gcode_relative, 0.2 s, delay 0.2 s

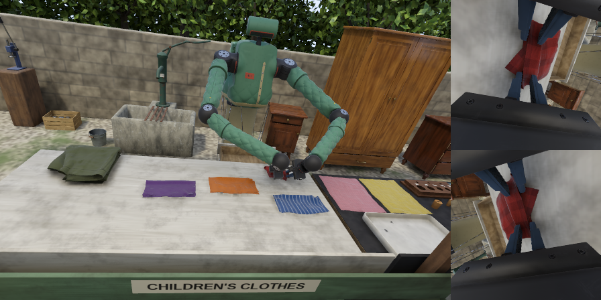R 771 77 829, -60 22 -77, 79 0 -62, 18. L 765 158 829, -60 -23 -77, -79 0 61, 18. Base. Camera 1838 -406 1565, -86 14 -48, 9 99 12

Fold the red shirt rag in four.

T1 G91 G1 X9.7 Y-3.5 Z10.9 A-0.1 B0.1 C0.0 S20.9
T2 G91 G1 X9.4 Y3.5 Z11.3 A0.0 B0.0 C0.0 S20.8
